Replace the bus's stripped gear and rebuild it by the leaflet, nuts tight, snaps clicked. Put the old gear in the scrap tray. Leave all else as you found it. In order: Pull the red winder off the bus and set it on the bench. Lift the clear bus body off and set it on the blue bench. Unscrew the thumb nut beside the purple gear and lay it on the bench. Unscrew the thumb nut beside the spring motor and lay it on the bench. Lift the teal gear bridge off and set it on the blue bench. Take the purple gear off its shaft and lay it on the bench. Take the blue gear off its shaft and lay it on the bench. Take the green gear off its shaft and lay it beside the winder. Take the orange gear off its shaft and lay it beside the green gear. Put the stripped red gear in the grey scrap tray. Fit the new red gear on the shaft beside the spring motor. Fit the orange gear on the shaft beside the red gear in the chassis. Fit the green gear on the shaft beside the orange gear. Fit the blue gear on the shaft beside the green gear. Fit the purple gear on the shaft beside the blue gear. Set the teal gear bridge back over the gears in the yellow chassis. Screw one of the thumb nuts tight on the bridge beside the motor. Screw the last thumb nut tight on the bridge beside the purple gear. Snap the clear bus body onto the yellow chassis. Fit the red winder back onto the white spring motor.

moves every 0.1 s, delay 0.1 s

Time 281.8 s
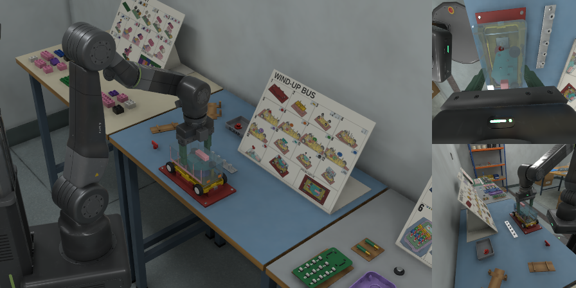C534 R480769628500600500577500564080e418655587

R500504499
R500505500
R500504500
R499504499
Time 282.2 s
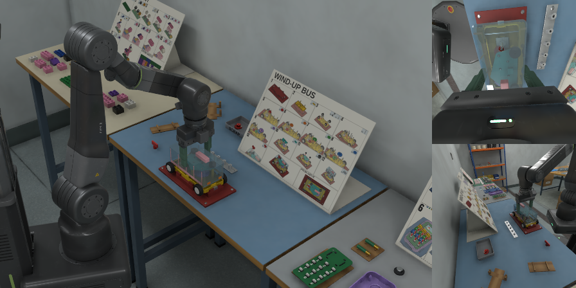C534 R480771628500600500576500565080e418655588

R499504499
R500504499
R500502500
hold
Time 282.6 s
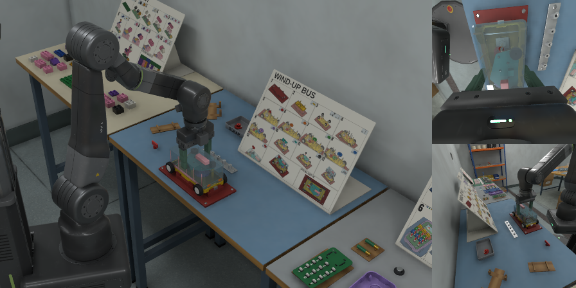C534 R480773628500600500576500565080e419656589

hold
R499502499
R500504499
R499506499
R499509499
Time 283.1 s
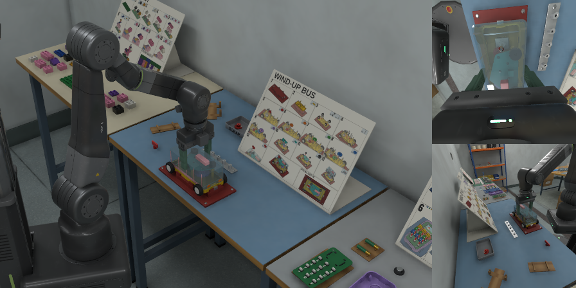C534 R480773628500600500577500564080e420656590

R499512499
R499513499
R499513499
hold
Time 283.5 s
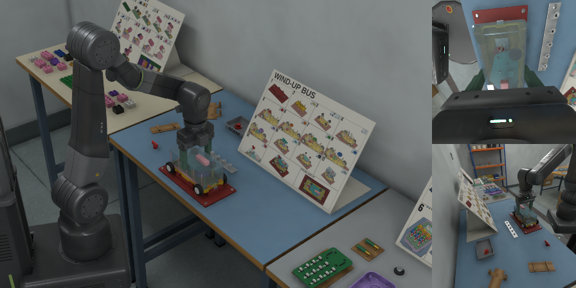C534 R480773628500600500577500564080e420656590

R499509499
R499505499
R499500499
R499497499
R499496499
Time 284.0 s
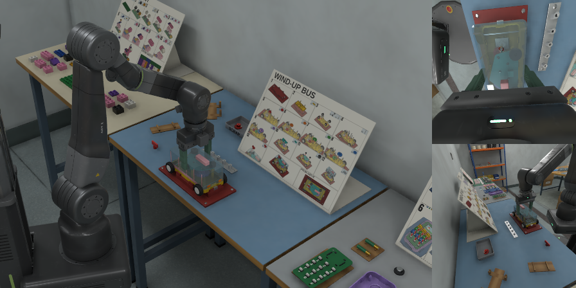C534 R480773628500600500577500564080e420656590

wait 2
R499497499
R499499499500500500519
hold
R499500499
